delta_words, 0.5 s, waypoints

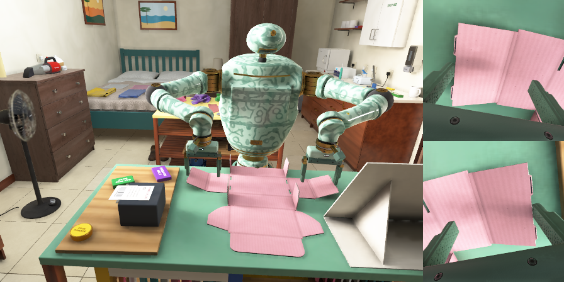R -25 485 884, 3 100 -1, -99 3 11, 105. L 395 484 841, -2 100 0, -99 -2 11, 105. Base. Camera 1325, 1 37 93, 100 -1 0

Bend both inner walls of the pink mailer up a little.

R right 34 up 44 near 3 tipnear 1 tipright 9 close 1 L left 35 up 43 away 4 tipaway 1 tipleft 9 close 1 B500500500
